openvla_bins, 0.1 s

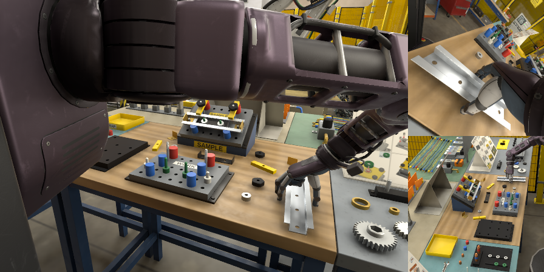R 233 156 617, -3 94 34, -94 -14 30, 71, tips 13 -2 104, 20 81 106, 6 81 105, -8 34 55, -18 33 50. Base. Camera 366, 2 -94 -34

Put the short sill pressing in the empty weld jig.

128 128 128 128 128 128 196 128 130 128 128 126 128 128 126 128 128 128 128 128 128 128 128 128 128
